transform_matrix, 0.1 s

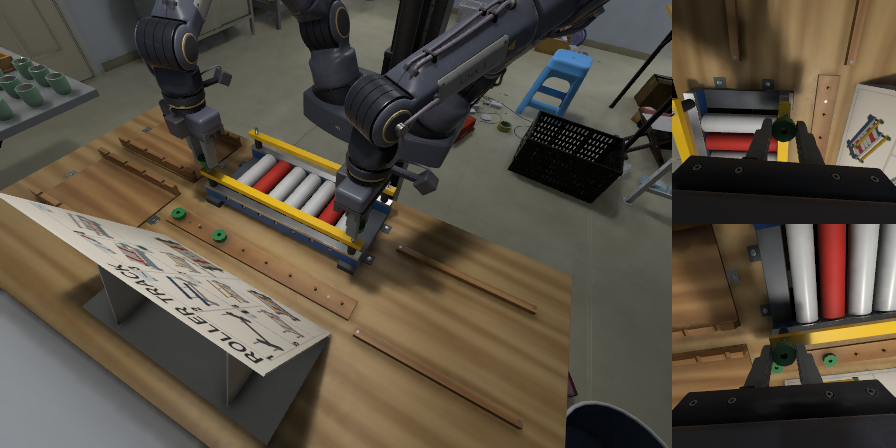R 548 -198 931, 0 0 -100, 4 100 0, 29. L 540 163 942, 0 0 -100, 100 -3 0, 29. Camera 878 279 1372, -57 -27 -77, -50 86 7
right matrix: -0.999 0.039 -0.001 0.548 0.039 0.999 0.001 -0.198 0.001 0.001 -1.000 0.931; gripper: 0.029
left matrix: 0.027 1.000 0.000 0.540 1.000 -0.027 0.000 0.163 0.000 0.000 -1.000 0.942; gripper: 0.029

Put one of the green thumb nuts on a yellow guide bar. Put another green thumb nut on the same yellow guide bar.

right matrix: -0.999 0.039 -0.001 0.549 0.039 0.999 0.001 -0.198 0.001 0.001 -1.000 0.931; gripper: 0.000
left matrix: 0.027 1.000 0.000 0.540 1.000 -0.027 0.001 0.163 0.001 0.000 -1.000 0.931; gripper: 0.000
